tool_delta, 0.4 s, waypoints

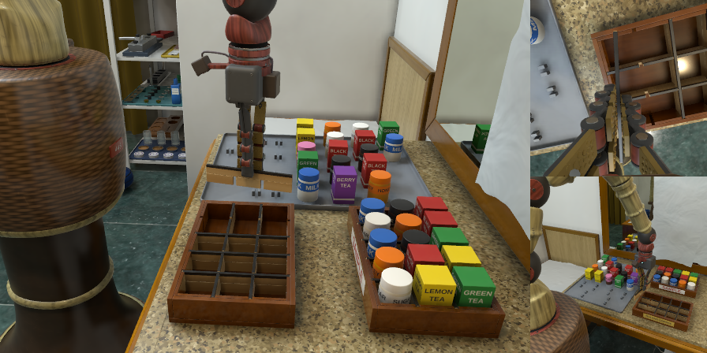R -22 332 719, 0 100 1, -25 1 -97, 3. Base. Camera 459, 1 44 90, 100 -2 0

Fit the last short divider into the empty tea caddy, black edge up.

R504541530499500478497 B500500500
